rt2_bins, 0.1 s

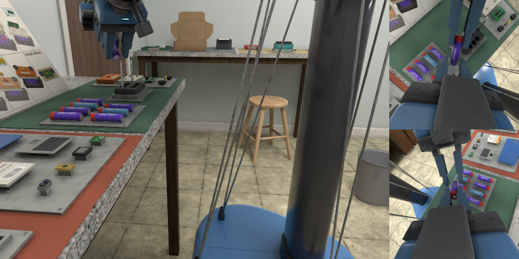R 439 93 956, -47 66 -58, 82 58 0, 17. L 410 135 938, 36 -50 -79, -81 -58 0, 28. Base. Camera 156 806 1001, 10 -93 -35, -99 -11 0

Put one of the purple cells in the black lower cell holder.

0 129 122 131 118 125 122 222 129 134 127 131 134 139 178 128 128 128
